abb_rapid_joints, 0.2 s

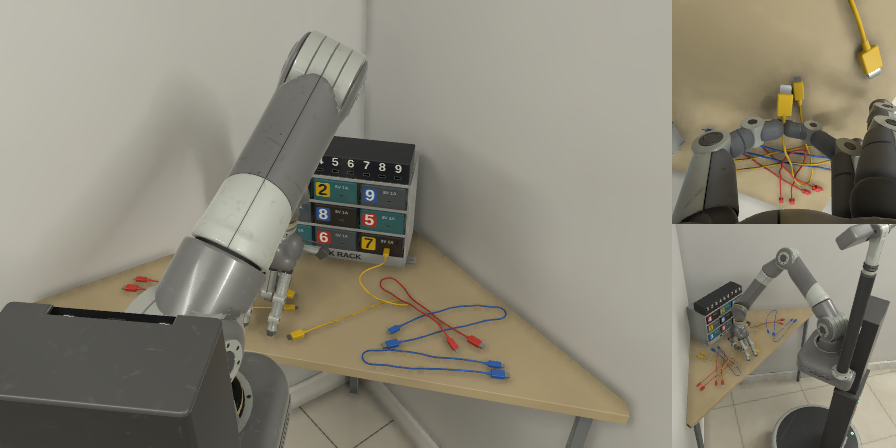R joints 25 54 29 104 -41 34 -160, 590 20 29, 1 14 -99, -99 13 1, 0, tips 0 -12 158, 30 112 167, 0 8 161, -30 106 170. Torso joints 813. Base. Camera -419 -239 955, 80 10 -59, 12 -99 -1
MoveAbsJ [25.4,54.4,29.0,104.4,-40.8,34.1,-159.9], vmax, fine, tool0;
g_MoveTo 0.0;
Set_thumb [0.0,-12.1,158.0];
Set_index [30.3,112.0,167.5];
Set_middle [0.0,7.6,160.5];
Set_ring [-30.3,106.5,170.1];
Set_torso [813.0];
Set_base [0.0,0.0,0.0];

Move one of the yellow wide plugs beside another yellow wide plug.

MoveAbsJ [23.6,51.9,27.6,107.1,-39.1,33.9,-153.8], vmax, fine, tool0;
Set_thumb [0.0,-9.3,156.7];
Set_index [30.3,112.8,166.7];
Set_middle [0.0,4.0,158.6];
Set_ring [-30.3,106.6,170.1];
